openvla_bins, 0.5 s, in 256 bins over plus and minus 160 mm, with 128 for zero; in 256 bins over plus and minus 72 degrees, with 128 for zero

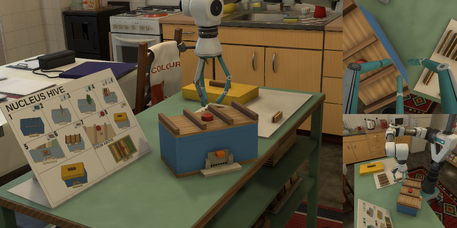R 120 -44 1500, 5 94 34, 64 -29 71, 42, tips 0 -29 202, 23 14 200, -23 13 199. Base. Camera 631, -5 -94 -34

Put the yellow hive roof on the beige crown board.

132 101 151 128 128 128 62 128 128 128 128 128 128 128 128 128 128 128 128
